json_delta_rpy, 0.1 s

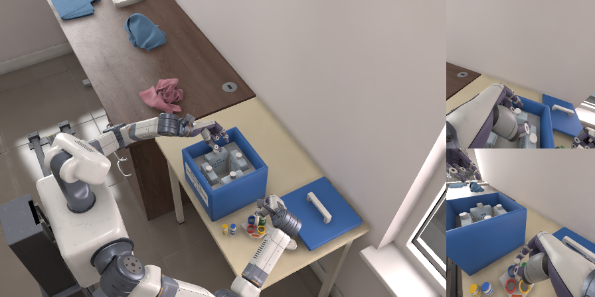R 601 -102 141, -35 45 -82, 79 61 0, 3, tips 15 34 124, 16 57 126, 7 45 62, -10 42 56, -22 42 51. L 580 132 289, 38 -66 -65, -87 -50 0, 20, tips 15 -22 124, 15 -71 125, 6 -43 74, -10 -41 66, -21 -39 59. Base. Camera 62 -807 1557, 31 56 -77, 87 -49 -1

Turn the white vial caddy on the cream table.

{"right": {"position": {"x": 0.1, "y": 0.4, "z": -0.6}, "rotation": {"roll": -0.4, "pitch": -0.2, "yaw": 4.4}, "grip": 0.00}, "left": {"grip": 0.20}}
